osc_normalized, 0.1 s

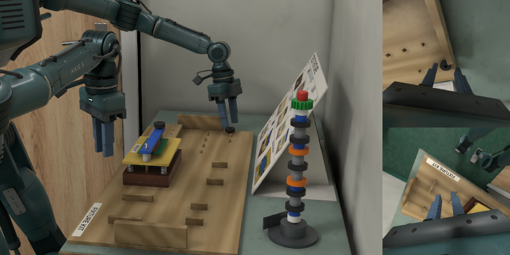R 347 -157 157, 0 1 -100, -70 71 1, 23. L 564 420 46, 18 -10 -98, 50 86 0, 41. Base. Camera 669 -1205 557, -13 94 -31, 99 14 1

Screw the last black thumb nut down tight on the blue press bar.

[0.000, 0.000, 0.000, 0.000, 0.000, 0.000, 0.58, 0.000, 0.000, -0.017, 0.000, 0.000, 0.000, 0.25, 0.000, 0.000, 0.000]
